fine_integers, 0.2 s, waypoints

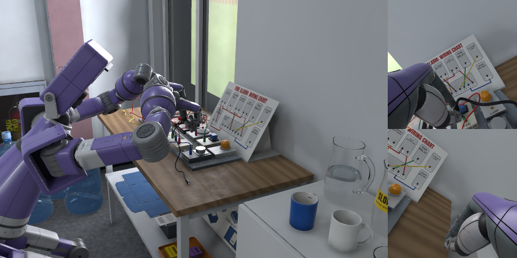R 584 -147 1037, 17 -7 -98, 97 -17 18, 0, tips 15 40 124, 17 51 125, 6 43 69, -10 41 61. L 636 84 1050, 30 -8 -95, -95 -6 -30, 0, tips 15 -36 125, 16 -58 126, 7 -45 65, -10 -42 58. Base. Camera -13 -1344 1552, 42 83 -36, 90 -44 1
58376,-14733,103744,22829,19062,1300,0,1483,3983,12421,1689,5094,12539,634,4349,6875,-983,4126,6079,63647,8404,104983,-21490,20389,-4137,21,1493,-3620,12462,1574,-5817,12559,665,-4463,6541,-988,-4160,5792,0,0,0

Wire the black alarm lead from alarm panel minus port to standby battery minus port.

58267,-14534,102648,22609,18958,752,0,1483,3683,12420,1589,5494,12639,634,4349,7174,-983,4026,6379,63643,8404,104996,-21489,20388,-4142,0,1558,-4340,12258,1681,-5080,12321,663,-4457,6520,-990,-4162,5783,22,-11,-4
